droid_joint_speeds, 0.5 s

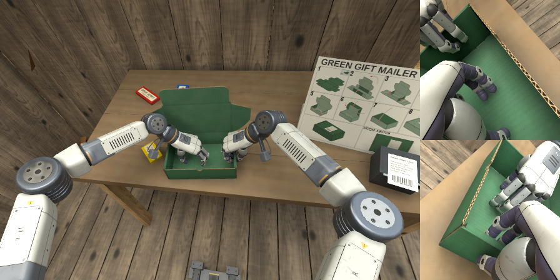R joints 84 38 -85 73 117 -68 -62, 609 -142 844, 3 3 -100, 0 100 3, 4, tips 16 34 124, 23 52 122, 1 53 122, -10 44 56, -22 42 50. L joints 92 19 -105 64 131 -57 -62, 614 11 817, -1 0 -100, 4 100 0, 50, tips 18 -15 124, 25 -82 125, 6 -79 125, -10 -41 65, -22 -39 59. Torso joints 565. Base. Camera 182 -159 1533, 59 13 -80, 8 -99 -10

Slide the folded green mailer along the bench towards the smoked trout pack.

[-0.01, -0.02, 0.01, -0.05, 0.01, -0.01, -0.04, 1.00, 0.002, -0.001, 0.001, 0.000, 0.000, 0.000, 0.000, 0.000, 0.000, 0.000, 0.000, 0.000, 0.000, 0.000, 0.000, -0.01, -0.03, 0.00, -0.05, 0.01, -0.02, -0.01, 0.47, 0.000, 0.000, 0.000, 0.000, 0.000, 0.000, 0.000, 0.000, 0.000, 0.000, 0.000, 0.000, 0.000, 0.000, 0.000, 0.000, 0.044, -0.003, -0.054]
